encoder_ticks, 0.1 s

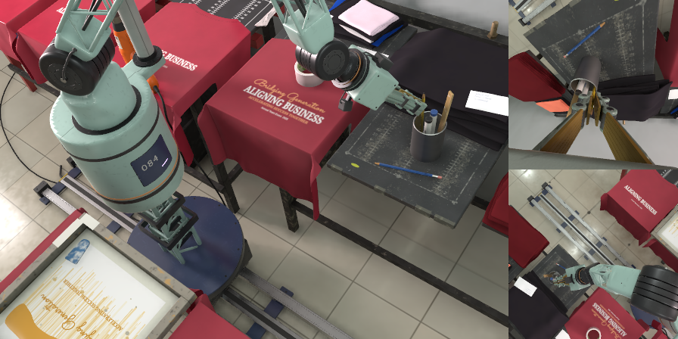R joints -23 38 126 133 29 -168, 722 420 156, 38 54 -75, -86 50 -7, 5. Torso joints 233. Base. Camera 1091 -427 1127, -48 39 -79, 78 61 -17
1789,2478,3478,3559,2376,134,5,233,0,0,2048

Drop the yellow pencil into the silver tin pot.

1788,2478,3476,3557,2373,137,20,233,0,0,2048
